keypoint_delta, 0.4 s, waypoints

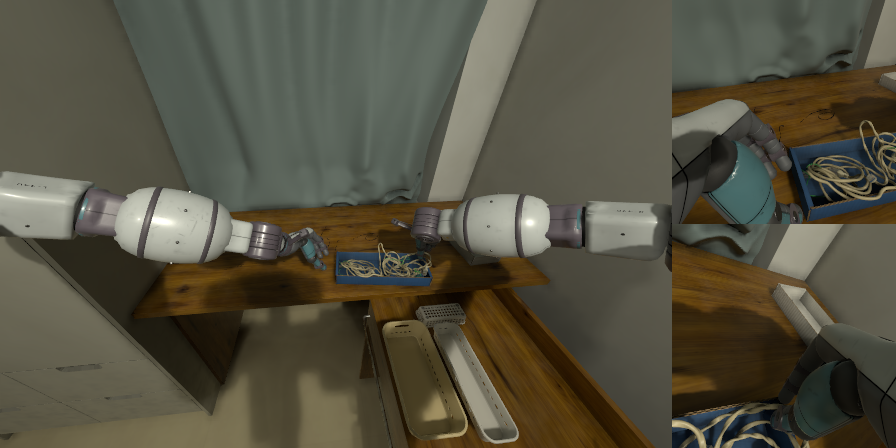R 330 589 629, 3 100 4, 66 -5 75, 0, tips 22 49 154, 23 80 155, 9 54 93. L -45 525 537, 53 85 1, 2 0 -100, 41, tips 21 -27 153, 30 -88 154, 6 -89 154. Base. Head 0 36. Camera 751, 0 58 81, 100 0 0

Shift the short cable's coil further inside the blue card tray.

R501501498500500499500500499t500513495i502488497m500500496 L500500500500500505500500496t500500500i500499500m500500500 B500500500
